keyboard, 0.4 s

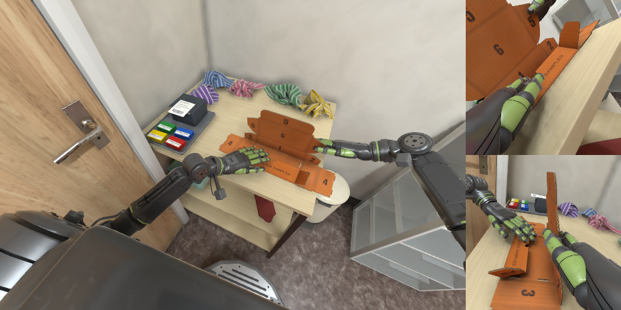R 293 484 337, -50 85 -16, -66 -26 70, 29, tips 56 104 75, 26 145 95, 4 150 106, -18 145 97, -40 123 85. L 49 564 362, 31 93 19, -82 36 -43, 28, tips 56 -104 74, 27 -142 98, 4 -152 103, -18 -145 97, -40 -122 86. Base. Camera 1335, 0 78 63, 100 0 0

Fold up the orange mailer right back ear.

R> a13 f18 s32 q5 l6 x1 index 0 1 0 L> x15 index 0 1 1 middle 0 -2 -1 ring 1 0 0 little 0 0 -1
